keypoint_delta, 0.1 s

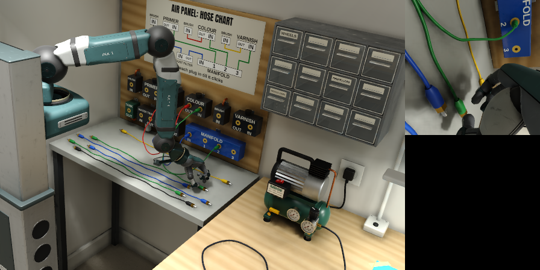R 89 875 1384, 45 82 -36, 62 0 79, 11, tips 17 29 106, 18 65 108, 6 43 74. Camera 897, 4 43 90, 100 -10 0

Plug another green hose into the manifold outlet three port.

R503517503503500504497500497t500500500i500499500m499500500
